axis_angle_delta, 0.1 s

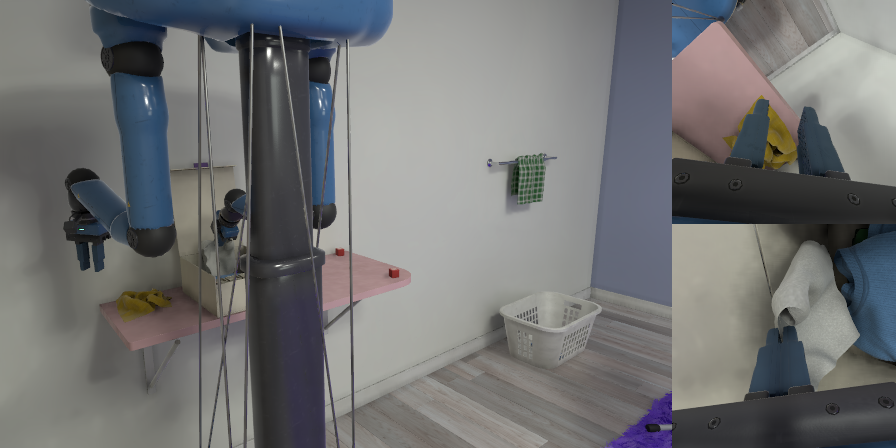R 521 -128 165, 69 1 -72, -72 2 -69, 2. L 387 287 195, 8 0 -100, 71 70 6, 30. Base. Camera -977 507 556, 78 -59 -21, -61 -79 -1

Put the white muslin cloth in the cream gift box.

right position: -0.9 0.0 -0.8; gripper: 0.3
left position: 0.0 0.0 0.0
base: 0.0 0.0 0.0
